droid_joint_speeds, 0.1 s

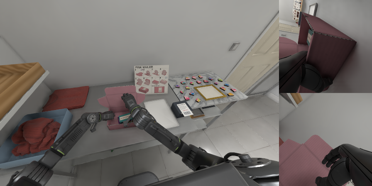R joints 13 17 -41 119 -22 -47 38, 522 -6 1064, 66 20 -72, 68 25 69, 31, tips 13 18 104, 18 61 105, 3 62 105, -11 63 102, -23 65 92. L joints 29 31 -46 80 65 -43 -82, 558 129 860, 52 4 -85, 0 100 5, 4, tips 13 -31 103, 16 -48 104, 4 -49 104, -10 -49 101, -23 -48 92. Torso joints 849. Base. Camera 132 -17 1522, 69 -15 -71, -21 -98 0

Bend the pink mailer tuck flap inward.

[0.72, -0.36, 0.04, -0.05, 0.41, -1.30, -0.24, 0.58, 0.000, 0.000, 0.000, 0.000, 0.000, 0.000, 0.000, 0.000, 0.000, 0.000, 0.000, 0.000, 0.000, 0.000, 0.000, 0.00, 0.01, 0.00, 0.02, -0.01, -0.01, 0.02, 1.00, 0.000, 0.000, 0.000, 0.000, 0.000, 0.000, 0.000, 0.000, 0.000, 0.000, 0.000, 0.000, 0.000, 0.000, 0.000, -0.006, 0.000, 0.000, 0.00]
